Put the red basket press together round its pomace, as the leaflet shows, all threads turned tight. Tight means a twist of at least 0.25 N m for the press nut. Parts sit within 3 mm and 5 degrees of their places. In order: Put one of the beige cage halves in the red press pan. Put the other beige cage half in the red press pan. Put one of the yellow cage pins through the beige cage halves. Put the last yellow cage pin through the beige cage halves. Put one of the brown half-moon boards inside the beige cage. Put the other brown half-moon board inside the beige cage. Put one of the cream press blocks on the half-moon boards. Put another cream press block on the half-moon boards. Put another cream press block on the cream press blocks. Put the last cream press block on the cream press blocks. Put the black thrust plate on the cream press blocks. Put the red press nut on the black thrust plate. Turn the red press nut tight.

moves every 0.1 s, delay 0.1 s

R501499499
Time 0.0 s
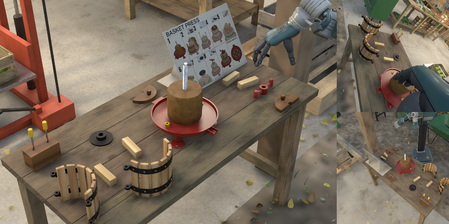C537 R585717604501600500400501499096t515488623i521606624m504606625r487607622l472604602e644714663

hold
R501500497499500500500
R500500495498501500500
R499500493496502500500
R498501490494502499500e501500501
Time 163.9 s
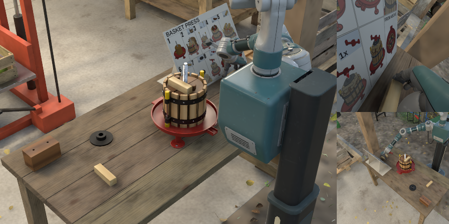C537 R571807730492599507566500576096t515492624i522604625m503603626r487598621l472597605e596720644

R490475479500489500500
R487473474500485500500
R484472470500483501500
R483471469500482501500t502531503i499483504m501488500
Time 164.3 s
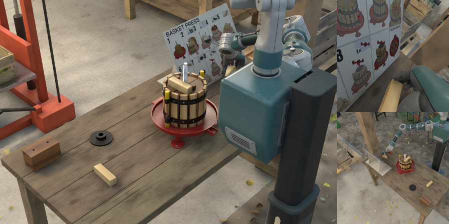C537 R566796721491599506550500586096t514492624i522604625m503603626r487598621l472597605e609711643

R483470468500482500500e527483493
R483470468499482500500e523486493
R483470469499481501500e521488493
R484470469499481501500
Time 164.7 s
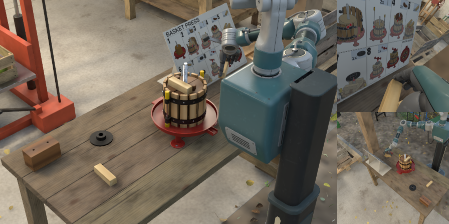C537 R558783708489599503525500597096t515492624i522604625m504603626r487598621l472597605e621704640

R483470468500482501500
R483470468500482500500
R483470469499482500500
R483470469499482501500
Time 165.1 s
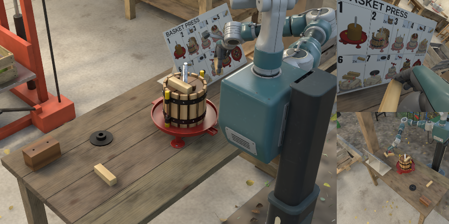C537 R551771694489599500497500600096t515492624i522604625m504603626r487598621l472597605e630700637

R482470469500482501500
R482469469500482500500
R483469469499482500500
R482469469499481501500
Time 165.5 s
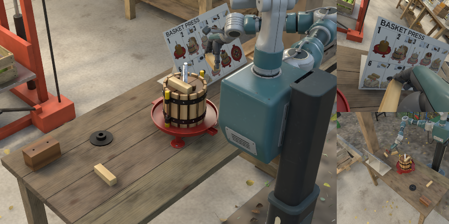C537 R543757681489599496470500595096t515492624i522604625m504603626r487598621l472597605e634698634

R481471469499481500500
R481474468500482500500
R477483466500482500500
R474493465499483500500e489495506
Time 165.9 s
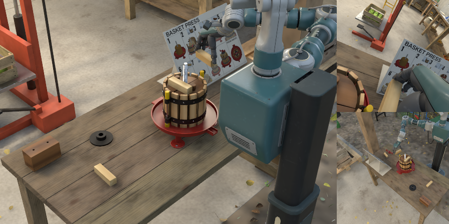C537 R534746668490599493445500583096t515492624i522604625m504603626r487598621l472597605e635697634

R474505467499487500500e486496508
R477512472500491501500e484500508
R483514480e487501506
R489511487
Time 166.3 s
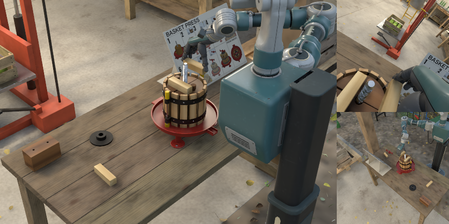C537 R524748656491599491431501573096t515492624i522604625m504603626r487598621l472597605e628695637

R495506493
hold
hold
hold
hold
